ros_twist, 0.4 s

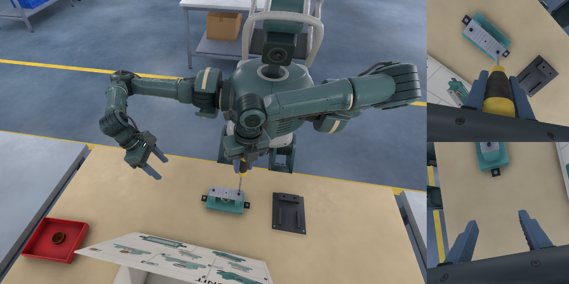R 322 -320 144, 0 50 -86, 100 0 1, 60. L 331 -56 227, -1 0 -100, -46 89 0, 29. Base. Camera 758 -59 790, -66 -13 -74, -18 98 -1

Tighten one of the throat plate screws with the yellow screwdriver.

right_twist: {linear: {x: 0.000, y: 0.000, z: 0.000}, angular: {x: 0.00, y: 0.00, z: 0.00}}
right_gripper: {position: 0.060}
left_twist: {linear: {x: -0.002, y: -0.002, z: -0.008}, angular: {x: 0.02, y: -0.01, z: 0.58}}
left_gripper: {position: 0.000}
cmd_vel: {linear: {x: 0.000, y: 0.000}, angular: {z: 0.000}}
